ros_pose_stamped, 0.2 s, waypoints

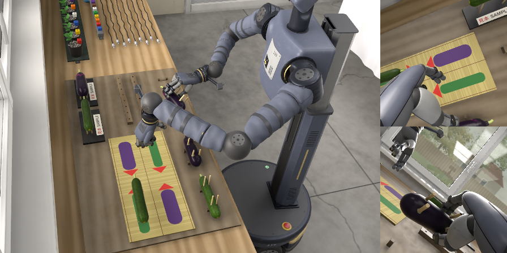R 486 -93 886, 65 22 -73, 67 29 69, 39, tips 15 19 124, 23 73 125, 6 73 125, -10 43 56, -22 41 51. L 580 167 917, -50 -38 -78, -76 -24 61, 80, tips 15 1 125, 23 -94 126, 7 -94 125, -10 -40 66, -21 -39 60. Base. Camera 653 1295 2042, -13 -71 -69, -99 12 6
right_pose: {position: {x: 0.4862, y: -0.0928, z: 0.8856}, orientation: {x: 0.520, y: 0.770, z: 0.295, w: 0.222}}
right_gripper: {position: 0.0393}
right_thumb: {thumb_x: 0.0147, thumb_y: 0.0187, thumb_z: 0.1241}
right_index: {index_x: 0.0235, index_y: 0.0730, index_z: 0.1250}
right_middle: {middle_x: 0.0063, middle_y: 0.0729, middle_z: 0.1247}
right_ring: {ring_x: -0.0101, ring_y: 0.0433, ring_z: 0.0557}
right_little: {little_x: -0.0220, little_y: 0.0414, little_z: 0.0508}
left_pose: {position: {x: 0.5796, y: 0.1674, z: 0.9169}, orientation: {x: 0.781, y: -0.528, z: -0.106, w: 0.317}}
left_gripper: {position: 0.0800}
left_thumb: {thumb_x: 0.0148, thumb_y: 0.0007, thumb_z: 0.1247}
left_index: {index_x: 0.0233, index_y: -0.0942, index_z: 0.1257}
left_middle: {middle_x: 0.0068, middle_y: -0.0944, middle_z: 0.1254}
left_ring: {ring_x: -0.0097, ring_y: -0.0405, ring_z: 0.0662}
left_little: {little_x: -0.0212, little_y: -0.0386, little_z: 0.0600}
base: {forward: 0.0000, left: 0.0000, turn_left: 0.000}

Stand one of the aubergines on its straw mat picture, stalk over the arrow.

right_pose: {position: {x: 0.4919, y: -0.0923, z: 0.8931}, orientation: {x: 0.482, y: 0.761, z: 0.357, w: 0.247}}
right_gripper: {position: 0.0243}
right_thumb: {thumb_x: 0.0164, thumb_y: 0.0382, thumb_z: 0.1201}
right_index: {index_x: 0.0225, index_y: 0.0634, index_z: 0.1232}
right_middle: {middle_x: 0.0060, middle_y: 0.0640, middle_z: 0.1221}
right_ring: {ring_x: -0.0102, ring_y: 0.0435, ring_z: 0.0556}
right_little: {little_x: -0.0217, little_y: 0.0414, little_z: 0.0507}
left_pose: {position: {x: 0.5719, y: 0.1290, z: 0.9185}, orientation: {x: 0.768, y: -0.496, z: -0.142, w: 0.380}}
left_gripper: {position: 0.0801}
left_thumb: {thumb_x: 0.0149, thumb_y: 0.0014, thumb_z: 0.1246}
left_index: {index_x: 0.0233, index_y: -0.0944, index_z: 0.1257}
left_middle: {middle_x: 0.0068, middle_y: -0.0946, middle_z: 0.1254}
left_ring: {ring_x: -0.0098, ring_y: -0.0402, ring_z: 0.0654}
left_little: {little_x: -0.0210, little_y: -0.0386, little_z: 0.0600}
